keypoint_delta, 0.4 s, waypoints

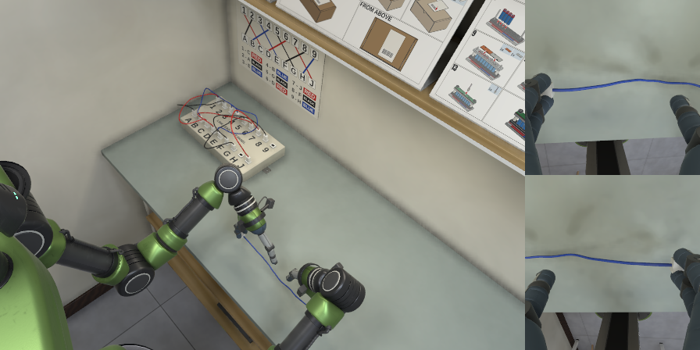R 113 1147 562, -6 99 13, 60 14 -78, 122, tips 0 -70 146, 12 69 147, -12 69 147. L -17 1147 724, 12 99 -9, 66 -15 -74, 123, tips 0 70 145, 12 -70 147, -12 -70 146. Base. Camera 1218, 0 76 65, 100 0 0

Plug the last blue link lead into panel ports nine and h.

R510451512574480555484507505i500500500m500500500 L501452517562481566511506479i500500500m500501500
